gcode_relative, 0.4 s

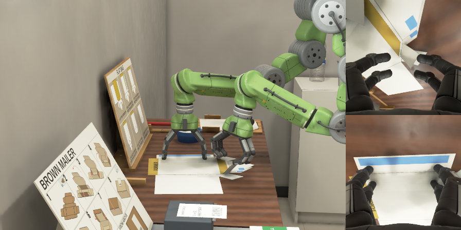R 516 -6 16, 0 0 -100, -99 -10 0, 120, tips 18 -68 147, 18 68 147, -18 68 147, -18 -70 147. L 363 144 45, 23 2 -97, -84 51 -19, 45, tips 18 31 129, 18 -30 130, -18 -30 130, -18 29 130. Base. Camera 359 1881 617, 10 -97 -24, -99 -10 0

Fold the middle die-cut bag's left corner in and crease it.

T1 G91 G1 X0.5 Y-0.3 Z-0.3 A0.0 B0.0 C0.0 S119.8
T2 G91 G1 X22.6 Y-16.7 Z6.5 A0.9 B2.0 C-3.4 S43.2
T2 M100 (thumb) 0.0 2.1 0.8
